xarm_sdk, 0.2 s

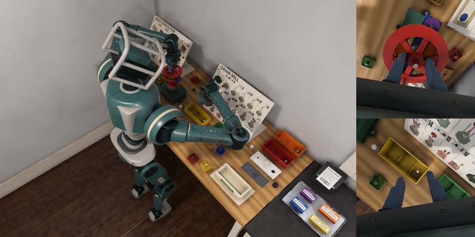R 422 -102 198, 22 27 -94, 78 -62 0, 41. L 427 223 234, 0 0 -100, 97 24 0, 37. Base. Camera -333 -783 1371, 38 47 -79, 78 -63 0
right.set_servo_cartesian([422.0, -101.9, 198.5, 179.9, -20.4, 51.6])
right.set_gripper_position(320)
left.set_servo_cartesian([427.4, 222.7, 234.4, -179.9, -0.2, 103.6])
left.set_gripper_position(289)
base.move(0.0, 0.0, 0.0)

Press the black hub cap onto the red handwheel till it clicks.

right.set_servo_cartesian([422.0, -101.9, 198.4, 179.9, -20.4, 51.6])
left.set_servo_cartesian([427.4, 222.7, 234.5, -179.9, -0.2, 103.6])
base.move(0.0, -0.2, 0.0)
